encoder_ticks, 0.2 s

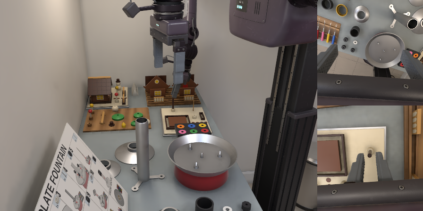R joints 23 95 -97 125 0 -35 104, 210 -377 101, 26 -7 -96, -27 -96 0, 19. L joints 130 34 -123 106 -73 29 156, 473 169 427, 0 0 -100, 0 -100 0, 110. Torso joints 867. Base. Camera 741 804 665, -32 -84 -43, -93 36 0
2305,3127,941,3473,2050,1654,3235,19,3532,2440,644,3251,1216,2376,3821,110,867,0,0,2048

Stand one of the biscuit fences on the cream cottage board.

2378,3195,876,3492,2015,1737,3099,59,3533,2439,644,3250,1215,2378,3821,110,866,0,0,2048
